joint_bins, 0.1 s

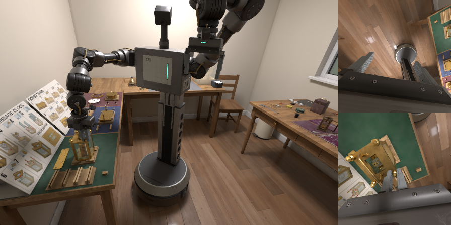R joints 97 4 -115 62 -71 18 123, 626 -110 151, -1 1 -100, -43 90 1, 13. L joints -16 147 35 103 -80 53 134, 425 374 514, 0 0 -100, 0 -100 0, 110. Torso joints 776. Base. Camera 1014 539 647, -80 -39 -46, -46 88 5

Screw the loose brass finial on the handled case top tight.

128 127 128 127 128 128 170 0 128 127 128 129 128 127 129 255 129 128 128 128
